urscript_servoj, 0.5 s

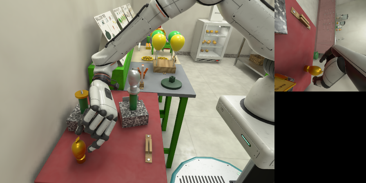R joints 13 49 84 -96 -87 13, 707 78 91, 55 47 -69, -65 76 0, 44, tips 21 22 177, 21 111 178, 9 62 105, -14 57 94, -30 55 85. Torso joints 536. Base. Camera 553 452 506, -3 -85 -52, -100 1 4
servoj([0.2183, 0.8632, 1.4739, -1.6678, -1.5182, 0.2326])
rq_move(173)
set_thumb([0.021, 0.022, 0.177])
set_index([0.021, 0.111, 0.178])
set_middle([0.009, 0.062, 0.105])
set_ring([-0.014, 0.057, 0.094])
set_little([-0.030, 0.055, 0.085])
set_torso([0.536])
set_base([0.000, 0.000, 0.0000])

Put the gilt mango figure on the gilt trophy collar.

servoj([0.1901, 0.9333, 1.4051, -1.6597, -1.4932, 0.2322])
rq_move(200)
set_thumb([0.021, 0.031, 0.177])
set_index([0.021, 0.100, 0.178])
set_little([-0.030, 0.055, 0.084])
set_base([0.000, 0.000, 0.0004])
